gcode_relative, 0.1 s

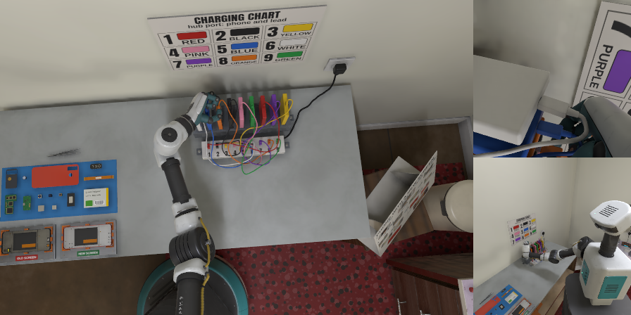R 493 -658 1001, -46 -74 -50, 83 -55 6, 0, tips 16 35 106, 19 57 107, 6 45 63, -10 43 56, -22 42 51. Base. Camera 193 -476 2091, 13 -10 -99, -65 -76 -1

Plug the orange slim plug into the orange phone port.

G91 G1 X0.1 Y-0.1 Z0.5 A-0.3 B-0.4 C0.0 S0.0
